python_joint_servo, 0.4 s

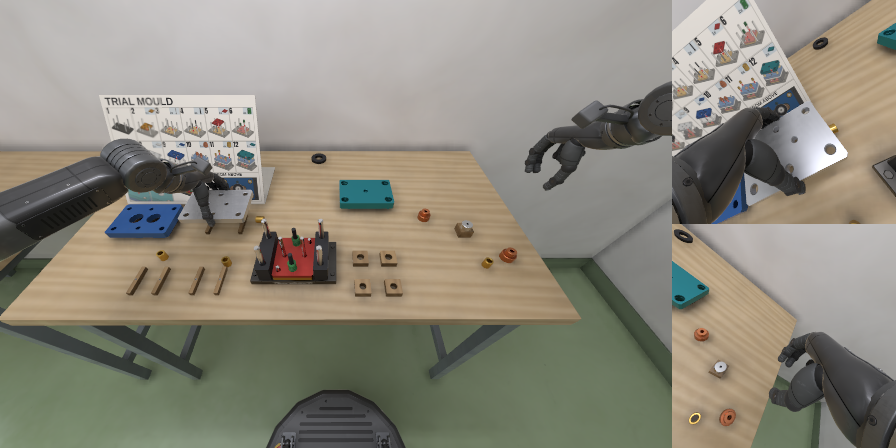R joints 123 73 -113 93 86 -60 21, 521 -439 205, 0 0 -100, 100 0 0, 43, tips 15 18 124, 23 75 125, 6 75 125, -10 40 66, -21 39 60. L joints 81 62 -82 97 67 -56 43, 551 304 85, -2 -13 -99, -100 0 2, 96, tips 15 5 124, 21 -114 119, 4 -115 120, -12 -115 117, -27 -106 101. Torso joints 297. Base. Head 0 46. Camera 91 0 527, 67 0 -74, 0 -100 0
right.servo_j([2.144, 1.273, -1.981, 1.622, 1.500, -1.054, 0.374])
right.gripper.move(0.043)
right.move_thumb(0.015, 0.018, 0.124)
right.move_index(0.023, 0.075, 0.125)
right.move_middle(0.006, 0.075, 0.125)
right.move_ring(-0.010, 0.040, 0.066)
right.move_little(-0.021, 0.039, 0.060)
left.servo_j([1.415, 1.079, -1.431, 1.698, 1.173, -0.984, 0.756])
left.gripper.move(0.096)
left.move_thumb(0.015, 0.005, 0.124)
left.move_index(0.021, -0.114, 0.119)
left.move_middle(0.004, -0.115, 0.120)
left.move_ring(-0.012, -0.115, 0.117)
left.move_little(-0.027, -0.106, 0.101)
torso.move(0.297)
base.move(0.000, 0.000, 0.000)
head.move(-0.001, 0.798)

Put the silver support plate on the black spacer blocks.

right.servo_j([2.147, 1.273, -1.979, 1.621, 1.502, -1.059, 0.373])
right.move_index(0.023, 0.076, 0.126)
right.move_middle(0.006, 0.076, 0.125)
left.servo_j([1.556, 1.063, -1.412, 1.903, 1.180, -1.180, 0.936])
left.gripper.move(0.090)
left.move_thumb(0.016, -0.025, 0.126)
left.move_index(0.021, -0.098, 0.124)
left.move_middle(0.004, -0.108, 0.121)
left.move_ring(-0.012, -0.111, 0.118)
left.move_little(-0.028, -0.109, 0.099)
torso.move(0.296)
